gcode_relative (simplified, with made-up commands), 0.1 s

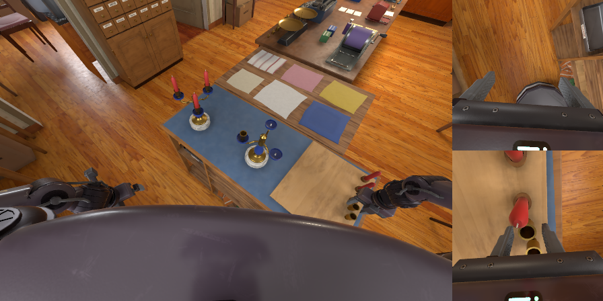R 288 -542 812, 0 0 -100, -64 -77 0, 48. L 233 392 922, 25 18 -95, 57 -82 -1, 110. Base. Camera 119 4 1538, 48 4 -87, 8 -100 0

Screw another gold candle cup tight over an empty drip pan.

T1 G91 G1 X0.4 Y0.2 Z-4.4 A-0.4 B-0.2 C0.0 S24.6
T2 G91 G1 X-0.3 Y-0.1 Z0.1
